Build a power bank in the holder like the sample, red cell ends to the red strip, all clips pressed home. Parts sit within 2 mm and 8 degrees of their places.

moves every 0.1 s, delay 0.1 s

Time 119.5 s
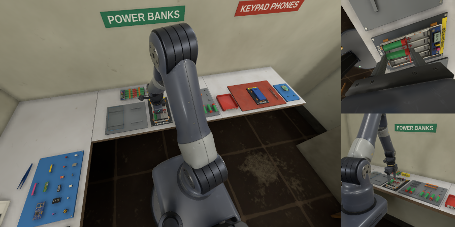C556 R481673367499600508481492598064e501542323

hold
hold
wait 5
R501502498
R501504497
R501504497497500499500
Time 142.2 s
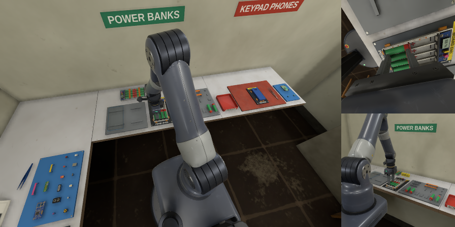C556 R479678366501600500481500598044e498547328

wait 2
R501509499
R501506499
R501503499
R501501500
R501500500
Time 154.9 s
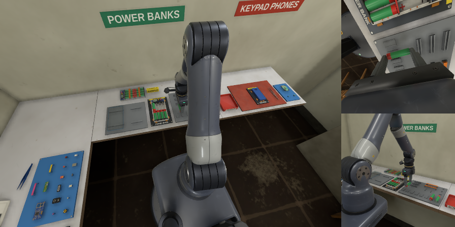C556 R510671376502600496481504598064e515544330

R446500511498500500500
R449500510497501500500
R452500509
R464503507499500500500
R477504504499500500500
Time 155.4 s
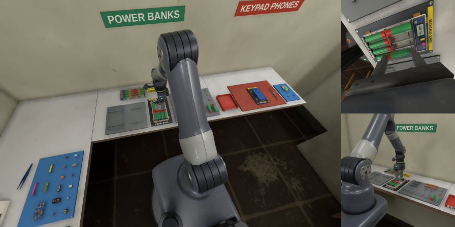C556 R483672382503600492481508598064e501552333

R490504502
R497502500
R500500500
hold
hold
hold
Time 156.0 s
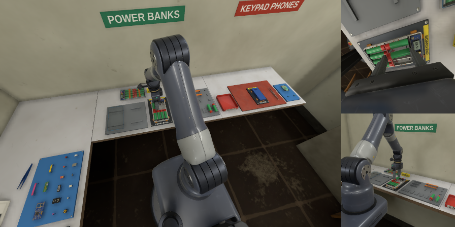C556 R478674383503600491482509598064e499553334

hold
R502499499
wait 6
R500501501
R500504502
R500504501504500501500
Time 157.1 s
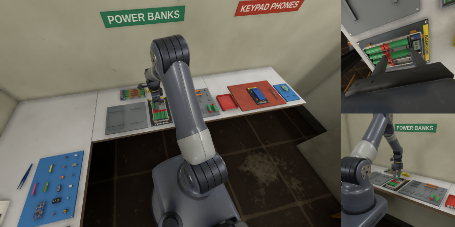C556 R478674384503600491482509598064e499554335

R501502500507500502500
R500502499506500502500
R500504499504500501500
R501507498
R501508499
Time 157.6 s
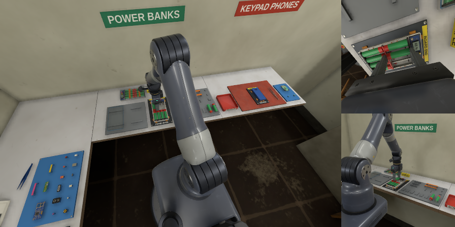C556 R478677384501600500481500598064e499553334

R501509499
R501507499
R501503499
R501501499
R501500499
hold
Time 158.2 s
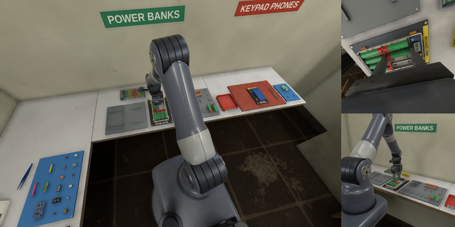C556 R478678383501600500481500598064e499553334

hold
R501500499500500500510
R501500499500500500506
hold
hold
R501496500
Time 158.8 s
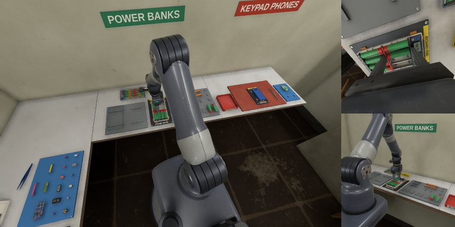C556 R478678383501600500481500598070e499553334

R501491500
R504487499
R510487499
R522491498500500500504
R537496498
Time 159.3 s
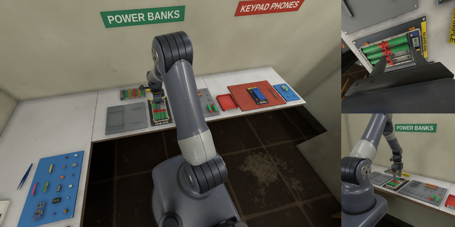C556 R483673383501600500481500598072e503549332

R552499498
R559499497
R563499496
R565499497
R564500497
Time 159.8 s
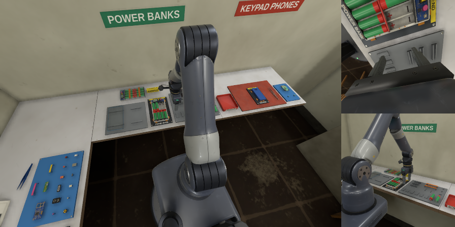C556 R514673382500600500481500598074e520545332

R564500497
R564499497
R565499497
R562500497
R559501497
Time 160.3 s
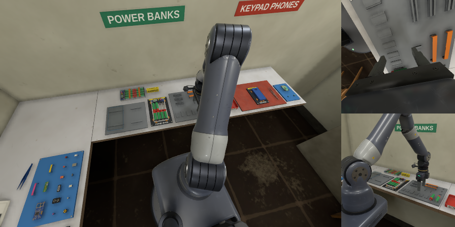C556 R549673380500600500481500598074e539545331

R549503497
R535506498
R520506499
R508504500
R502502500
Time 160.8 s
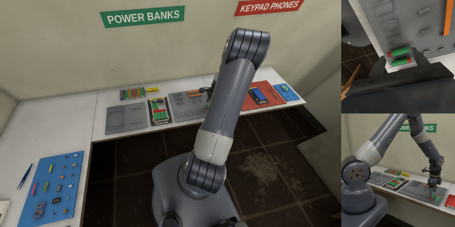C556 R566675379500600500481500598074e548548331

hold
R500500499
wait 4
R499500500
hold
R499499499
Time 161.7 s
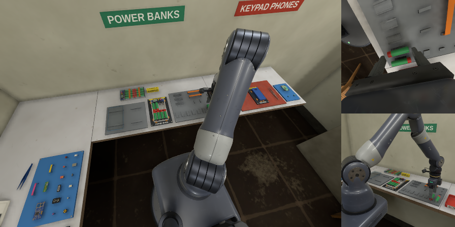C556 R566676379501600500481500598074e548549332

hold
hold
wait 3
R500502500
R500504500
R500505499
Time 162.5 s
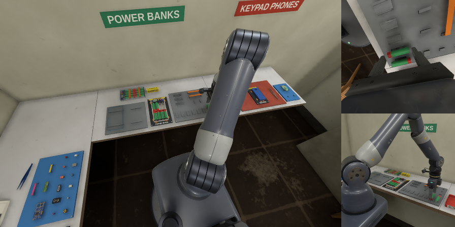C556 R565677379501600500481500598074e548549332

R500505499
R500504499
R500502500500500500484
hold
hold
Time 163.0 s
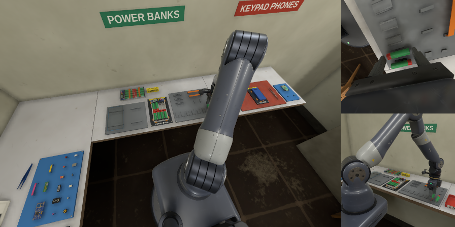C556 R565678379501600500481501598065e549550333

hold
hold
R500496499500500500492
R499491499
R494485500
R487482500
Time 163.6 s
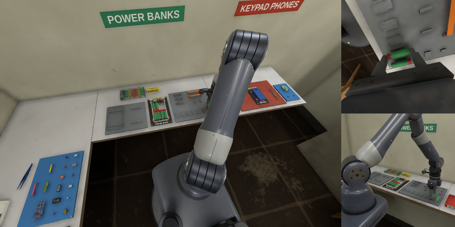C556 R565677379501600500481501598064e548549332

R473486501499500500500
R458494501498500500500
R447498502
R443499503499500500500
R440499503498500500500
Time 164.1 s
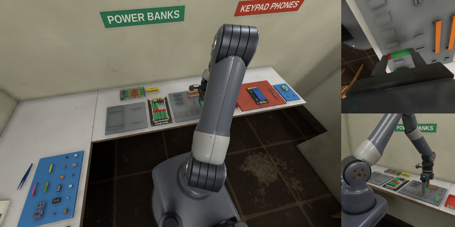C556 R545671380501600498481503598064e534545331

R439499502498500500500
R440499502498500500500
R440500503498500500500
R441500503
R442500502498500501500
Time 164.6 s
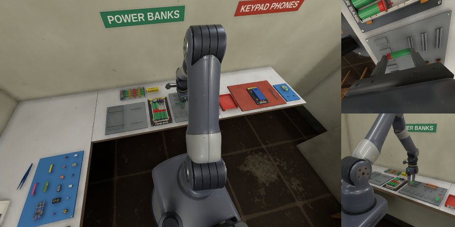C556 R512672382503600494481507598064e516547333

R445499502
R448500502499500500500
R461502502499500500500
R475505501
R489504500
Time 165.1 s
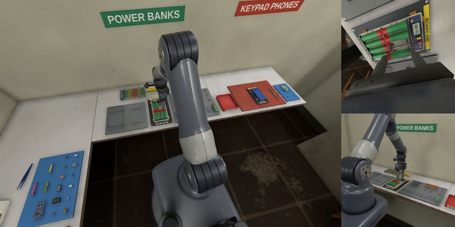C556 R486672384503600491481509598064e503552335

R497502499
hold
R501500500
hold
R501499499
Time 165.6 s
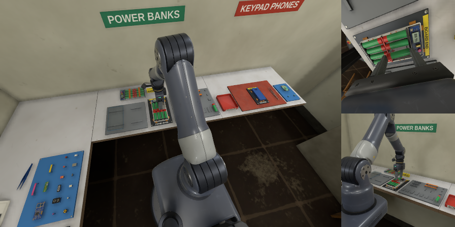C556 R483674384503600491481509598064e502553335

hold
hold
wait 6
R502499500
hold
R501499499
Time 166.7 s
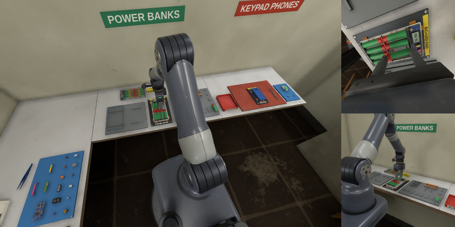C556 R484674384503600491481509598064e502553335

hold
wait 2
R500502501
R499504502
R500503501504500501500
R500502500507500502500
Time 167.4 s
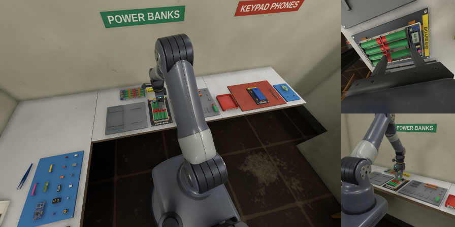C556 R483675385502600492481509598064e502553335

R501503499506500501500
R501505499504500500500
R500506499
R500508499
R500509499
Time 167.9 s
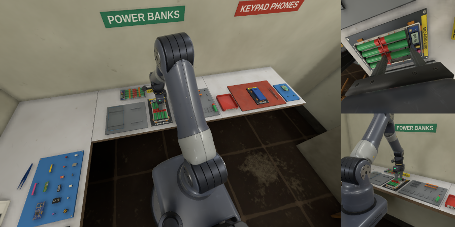C556 R483677385501600500481500598064e502552335

R501508499
R501504499
R501501499
R501500499
hold
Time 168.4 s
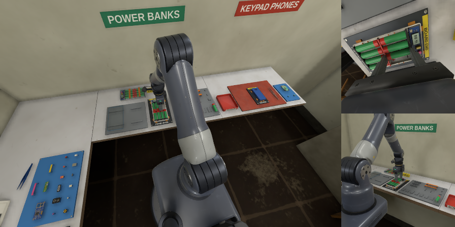C556 R483678384501600500481500598064e502553335

hold
R501500499499500500510
R501500499499500500506
hold
hold
R501496499
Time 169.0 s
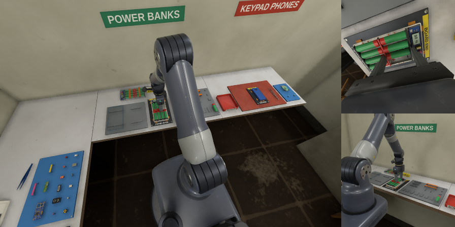C556 R483678384501600499481501598070e502553335

R501491499
R504487499
R510487499
R523491499501500500504
R539496498
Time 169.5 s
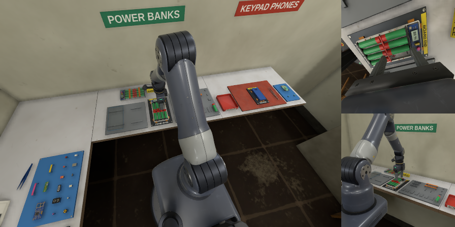C556 R487673384501600500481501598070e505549332

R553499498
R562499498
R567499497
R567500497
R567500497500500500500
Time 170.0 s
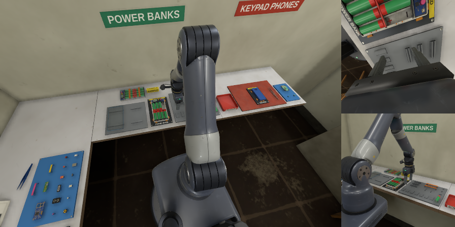C556 R518673383501600500481500598074e523546332

R567500497
R568499498
R568500498
R565500497
R562501497
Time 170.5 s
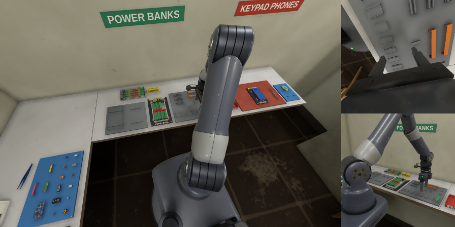C556 R554673381500600500481500598074e543547331

R551502498
R536505499
R520506499
R509505499
R502503500
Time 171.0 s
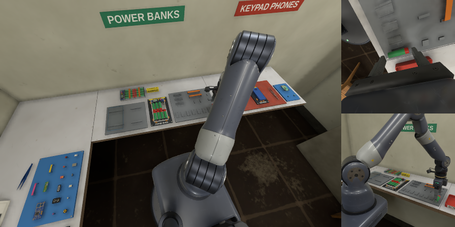C556 R574675380500600500481500598074e553550332

hold
hold
hold
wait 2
R499499500
hold
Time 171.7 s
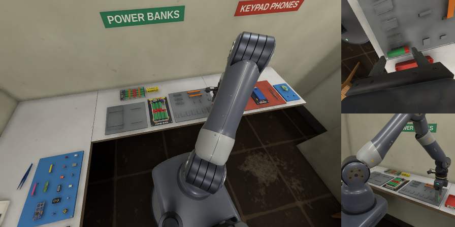C556 R575676380500600500481500598074e553551332

hold
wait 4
R500502499500499500500
R500504499
R500505499500499500500
R500505500
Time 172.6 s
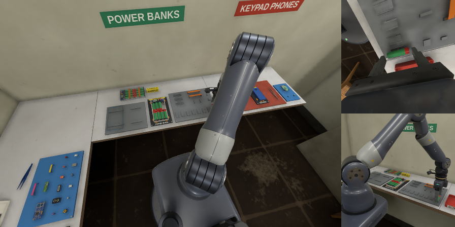C556 R574677380500600500480501598074e553551332

R500504500
R500502499500500500484
hold
hold
hold
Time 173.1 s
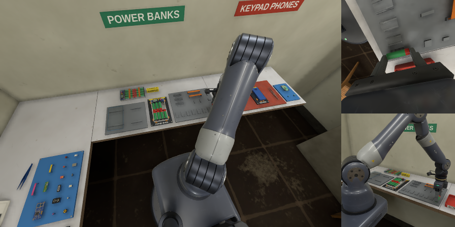C556 R575678380500600500480501598064e553552333

hold
R500496499500500500492
R499491499500501500500
R495485500500505500500
R489482500499511500500
R478486501499522500500
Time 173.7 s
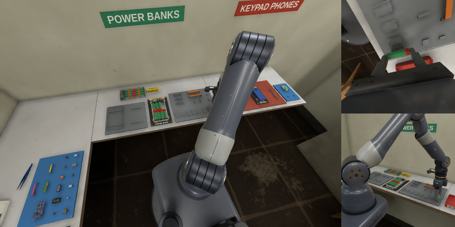C556 R572673381500600499488501599064e551549331

R467494501499534499500
R458498501499543499500
R455499501499547499500
R453499501499550499500
R452499502499551499500
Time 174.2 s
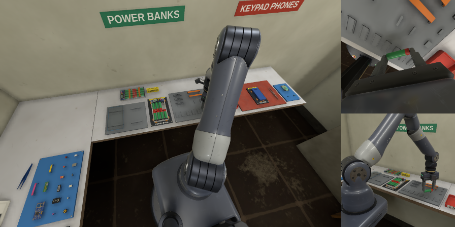C556 R550671382502600496563502578064e539546332

R453499502499550499500
R453500501499551498500
R453500501499551498500
R452499501499551498500
R453499501500550498500
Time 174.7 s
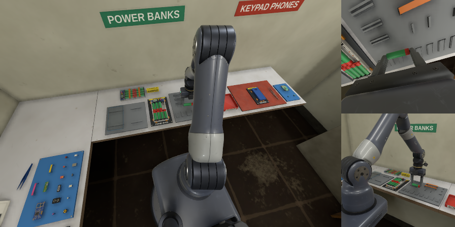C556 R524671383502600493600498493064e525547334

R453499501500550497500
R453499501499551497500
R453499502499551497500
R456500501500548497500
R459501501500544497500
